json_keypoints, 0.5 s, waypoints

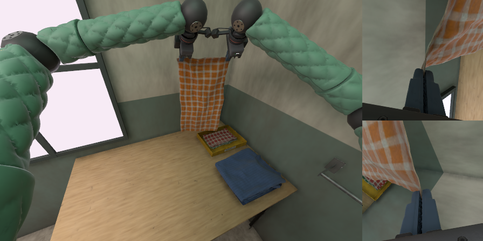R 856 -116 706, 72 1 -69, 69 14 71, 2. L 814 102 707, 66 27 -70, -69 -14 -71, 2. Base. Head 8 35. Camera 155 12 822, 81 11 -58, 14 -99 0
{"right": {"points": [769.5, -118.1, 789.0, 848.2, -118.0, 697.8, 863.4, -114.8, 713.6]}, "left": {"points": [734.5, 69.7, 790.6, 806.2, 100.4, 698.7, 821.4, 103.6, 714.3]}, "base": [0.0, 0.0, 0.000], "head": [0.138, 0.610]}

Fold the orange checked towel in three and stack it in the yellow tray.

{"right": {"points": [830.9, -157.4, 765.1, 908.7, -157.5, 672.9, 926.0, -153.8, 690.8]}, "left": {"points": [783.1, 26.3, 766.4, 855.5, 57.3, 675.3, 869.3, 60.3, 689.5]}, "base": [0.3, 0.3, 0.001]}
